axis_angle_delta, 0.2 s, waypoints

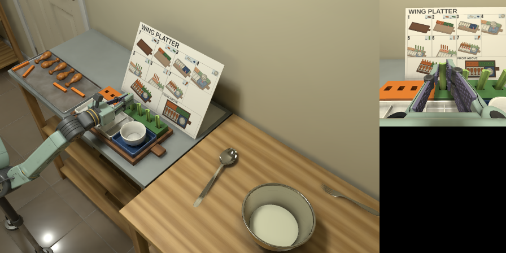R 621 -408 110, 99 0 -12, 0 -100 -1, 15. Base. Camera 28 -1244 1035, 51 45 -74, 66 -75 0

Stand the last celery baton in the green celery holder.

position: 0.0 0.0 -0.6; rotation: -0.73 -0.69 0.00 0.2; gripper: 0.9
base: 0.0 -0.1 0.0
